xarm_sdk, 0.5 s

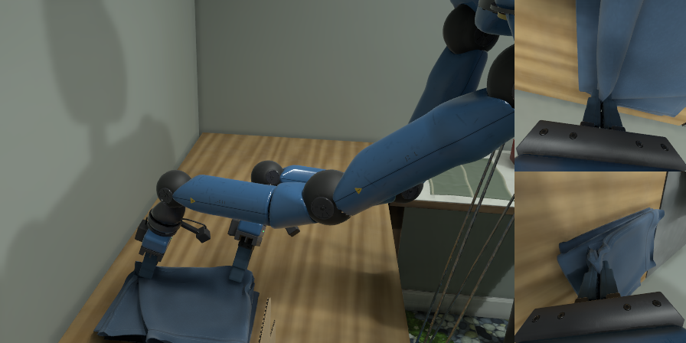R 534 44 856, 21 52 -83, -3 85 53, 9. L 731 57 857, 34 -6 -94, -2 100 -7, 9. Base. Camera 342 1028 1546, 14 -90 -40, -99 -16 1
right.set_servo_cartesian([534.4, 44.5, 856.4, 147.4, 11.2, 174.7])
right.set_gripper_position(81)
left.set_servo_cartesian([730.6, 57.3, 856.6, -175.8, 20.0, -177.1])
left.set_gripper_position(77)
base.move(0.0, 0.0, 0.0)

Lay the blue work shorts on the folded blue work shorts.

right.set_servo_cartesian([534.4, 42.5, 853.9, 146.7, 10.9, 174.6])
right.set_gripper_position(47)
left.set_servo_cartesian([730.3, 54.1, 854.3, -177.0, 20.5, -177.6])
left.set_gripper_position(50)
base.move(0.1, 0.1, 0.0)
